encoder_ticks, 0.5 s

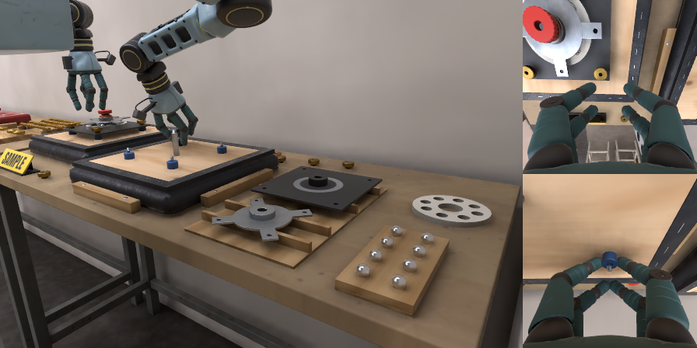R joints 77 8 -106 98 48 -78 11, 440 48 73, 44 0 -90, 0 100 0, 17, tips 18 -17 131, 19 17 131, -19 7 128, -19 -7 128. L joints 65 83 -76 133 -100 84 -40, 345 294 149, 0 0 -100, 0 -100 0, 36, tips 18 26 131, 19 -26 131, -19 -26 131, -19 26 131. Torso joints 737. Base. Camera -182 -669 255, 76 58 -30, 60 -80 -3
2929,2137,844,3168,2595,1157,2170,17,18,-17,131,19,17,131,-19,7,128,-19,-7,128,2787,2993,1184,3558,915,3008,1591,36,18,26,131,19,-26,131,-19,-26,131,-19,26,131,737,0,0,2048

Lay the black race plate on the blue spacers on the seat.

2984,2244,893,3286,2661,1117,2134,42,18,-29,131,19,29,131,-19,28,130,-19,-27,130,2788,2992,1184,3559,915,3009,1593,36,18,26,131,19,-26,131,-19,-26,131,-19,25,131,737,0,0,2048
